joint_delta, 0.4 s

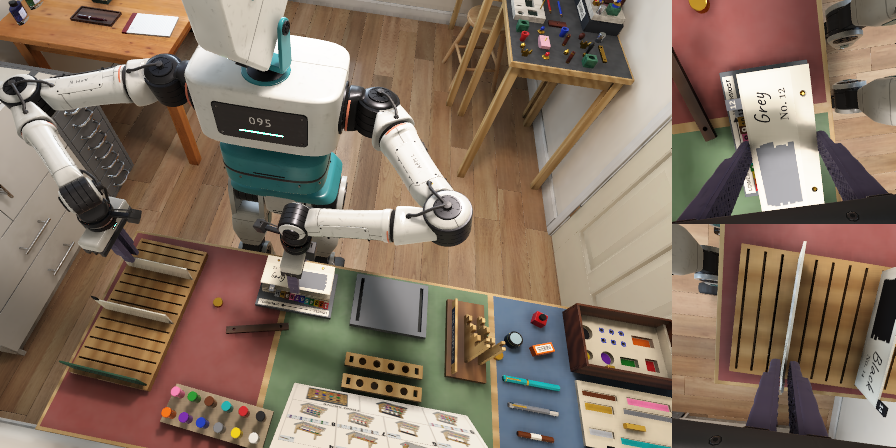R joints 75 74 -84 124 -98 85 -38, 358 -319 99, 0 0 -100, 100 -4 0, 10. L joints 95 34 -110 126 -97 74 2, 324 111 81, 0 0 -100, -100 1 0, 79. Torso joints 385. Base. Camera 743 226 1032, -53 -4 -85, -16 99 5

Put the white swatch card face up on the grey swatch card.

R473495486491471470501500 L491498493497486494502490 B500500500
